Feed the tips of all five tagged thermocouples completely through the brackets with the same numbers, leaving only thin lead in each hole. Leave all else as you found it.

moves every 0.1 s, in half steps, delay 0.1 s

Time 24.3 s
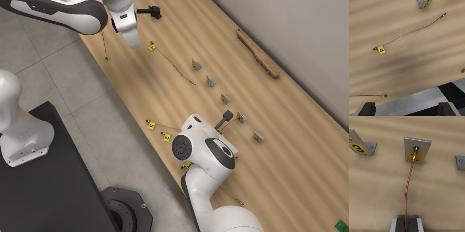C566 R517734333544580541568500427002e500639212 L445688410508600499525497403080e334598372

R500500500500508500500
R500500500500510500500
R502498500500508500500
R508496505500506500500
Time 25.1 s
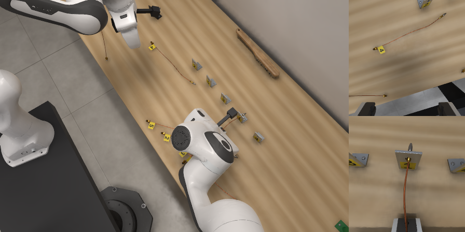C566 R521733336548580535559500419003e500639215 L445688410508600499525497403080e334598372

R517484517500506500500
R519480515500508500500
R517478517500512500500
R513480517500522498500
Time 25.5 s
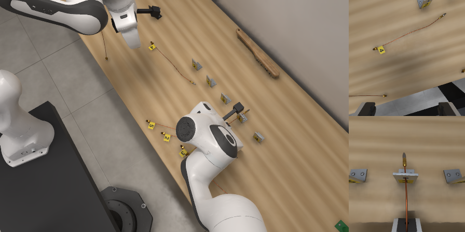C566 R525729339550580533554500416002e499639217 L445688410508600499525497403080e334598372

R507484520500530498500
R503490518500538500500e488506537
R501496514500542500500e489510541
R497500514500544498500e485512545
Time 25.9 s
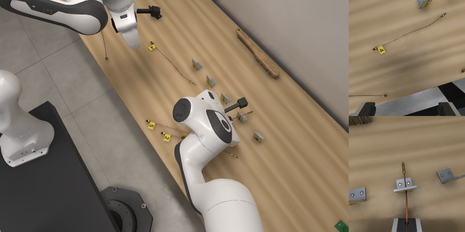C566 R527726343556580519531500405002e497639223 L445688410508600499525497403080e334598372

R495500516500542498500
R495508514500536498500
R497514510500528498500
R496520506500514500500
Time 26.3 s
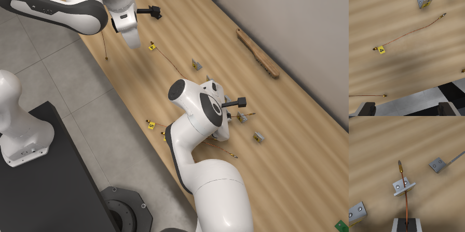C566 R526728346560580501501500400002e493643233 L445688410508600499525497403080e334598372

R500524502500504500522
R502518500
hold
hold
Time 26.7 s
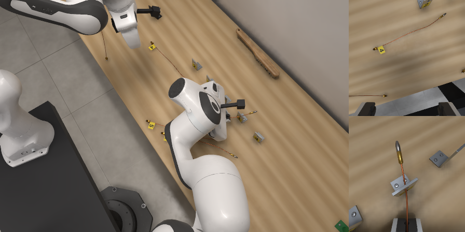C566 R526731347560580498497500400014e492646237 L445688410508600499525497403080e334598372

R500500500
hold
R500498500
R500490500500496494500
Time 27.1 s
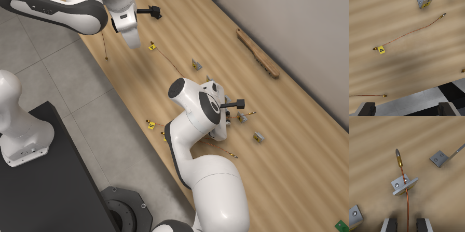C566 R526731347560580499497500400024e492646237 L445688410508600499525497403080e334598372

R500476500499490488500
R500462502501486482500
R504454502501482478500e493468484
R502458502501484482500
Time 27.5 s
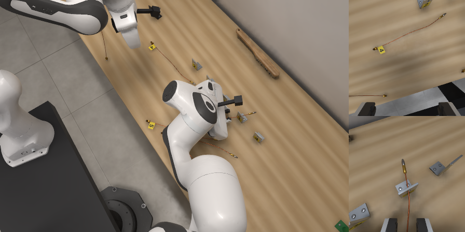C566 R526725347568573504506500400024e491641236 L445688410508600499525497403080e334598372

R502472500501490488500
R500486500499496492500
hold
R500500500500500500500
